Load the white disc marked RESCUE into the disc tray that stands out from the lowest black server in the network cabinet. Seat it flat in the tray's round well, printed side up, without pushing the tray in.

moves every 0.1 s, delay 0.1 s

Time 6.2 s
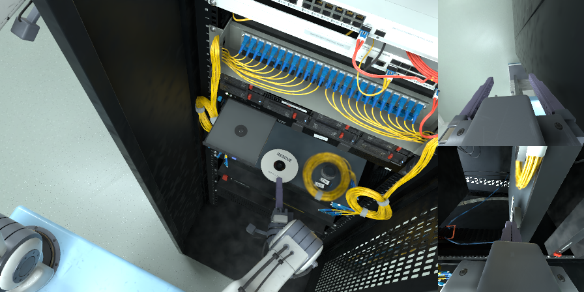C567 R546796351506509599499600491000e543715288 L445650357500600500590500457080e413596291

R499477487499500500500
R499482488
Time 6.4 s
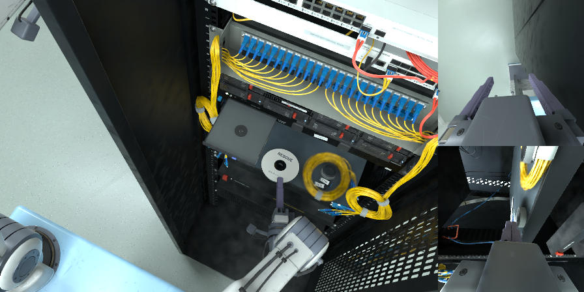C567 R546791349506510599499600490000e545711288 L445650357500600500590500457080e413596291

R499489492
hold
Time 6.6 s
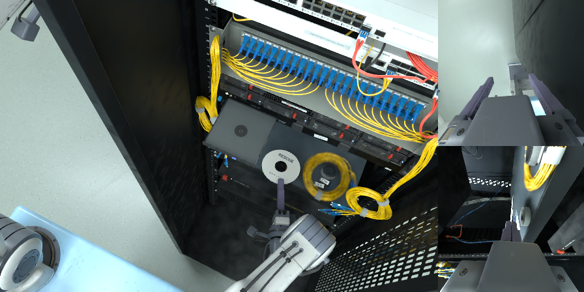C567 R546789347506510599499599490000e547709288 L445650357500600500590500457080e413596291

hold
hold
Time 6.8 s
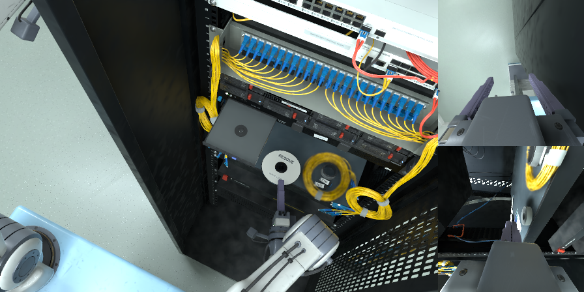C567 R546788347506510599499599490000e547708288 L445650357500600500590500457080e413596291

R500490497499499500500
R499479494498498501500
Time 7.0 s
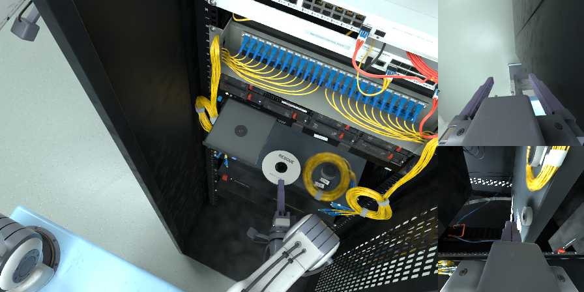C567 R546787347506510599499599490000e548708288 L445650357500600500590500457080e413596291

R499461489497496501500
R498449485497495501500
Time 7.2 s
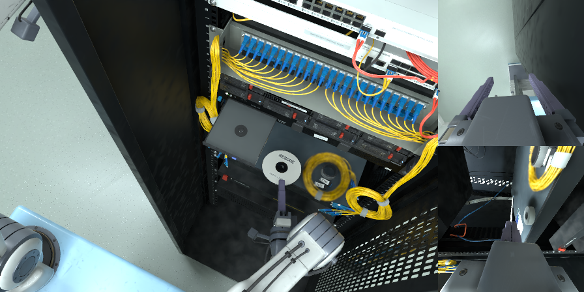C567 R546782345504512599499599488000e550702288 L445650357500600500590500457080e413596291

R498439481496494501500
R496435479496494501500
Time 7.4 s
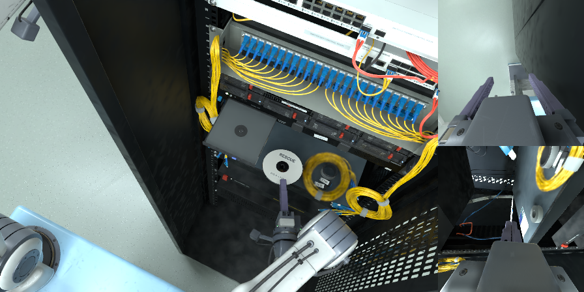C567 R546772342501514599499599486000e555691287 L445650357500600500590500457080e414596291

R496433478496493502500
R495432477497493502500
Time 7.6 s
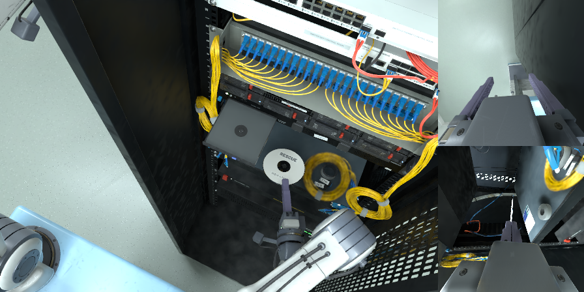C567 R545761338498517599499599483000e558678284 L445650357500600500590500457080e413596291

R496433476497493502500
R496434474497493501500
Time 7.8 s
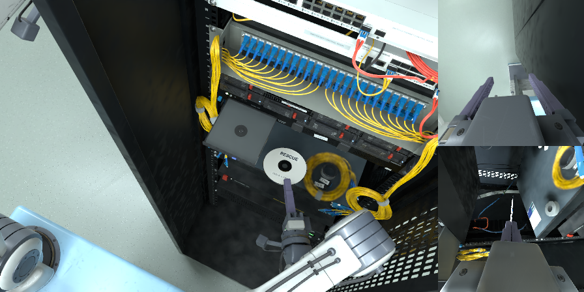C567 R545750334494519598498598481000e560666279 L445650357500600500590500457080e413596291

R498435472498493501500
R501435470499493501500
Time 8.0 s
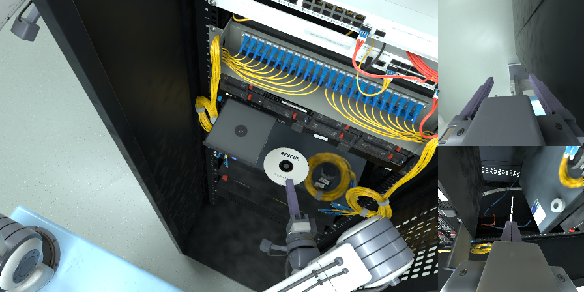C567 R544739330490521597498598479000e560653273 L445650357500600500590500457080e414596291

R504436468501493501500
R505437467502493501500
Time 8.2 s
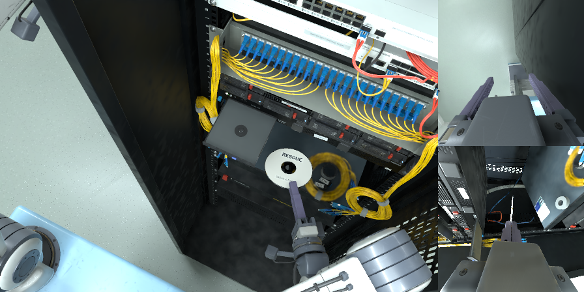C567 R545728325486521597499598479000e559642265 L445650357500600500590500457080e414596291

R504437468503492501500
R502435472504490501500
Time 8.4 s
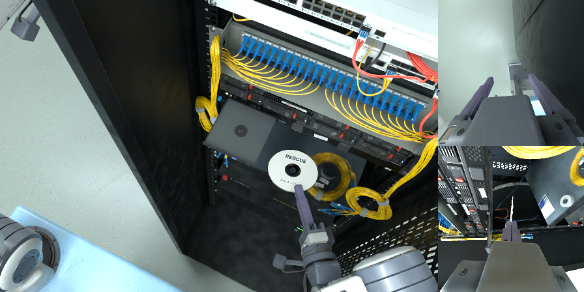C567 R546718319482519596499598480000e556632257 L445650357500600500590500457080e414596291

R493435485506486501500
R482438500506483500500
